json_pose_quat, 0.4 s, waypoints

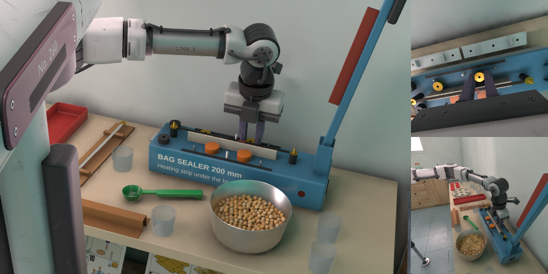R 720 -401 89, 14 -4 -99, -26 -97 0, 20. Base. Camera -300 -310 710, 85 0 -52, 4 -100 7
{"arm": {"position": [0.720, -0.401, 0.089], "rotation": [0.008, 0.989, -0.130, 0.072], "gripper": 0.020}, "base": [0.000, 0.000, 0.000]}

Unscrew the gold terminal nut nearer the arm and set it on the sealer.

{"arm": {"position": [0.720, -0.401, 0.087], "rotation": [0.008, 0.989, -0.131, 0.072], "gripper": 0.030}, "base": [0.000, -0.001, 0.000]}
